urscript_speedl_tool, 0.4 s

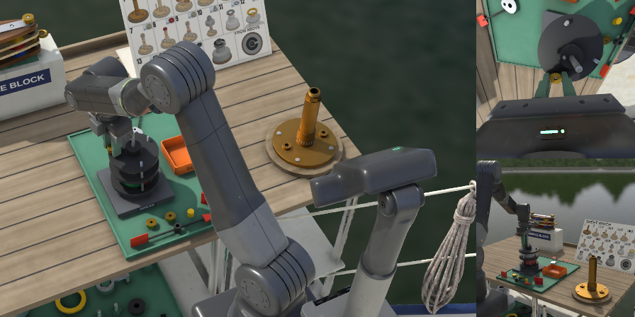R -205 1415 1238, 0 100 0, 67 0 -74, 23. Base. Camera 1580, 5 76 65, 100 -6 0

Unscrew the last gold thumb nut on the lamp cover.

speedl(in_tool([0.000, 0.000, -0.001, -0.01, 0.00, -2.24]), a=5)
rq_move(254)
set_base([0.000, 0.000, 0.000])
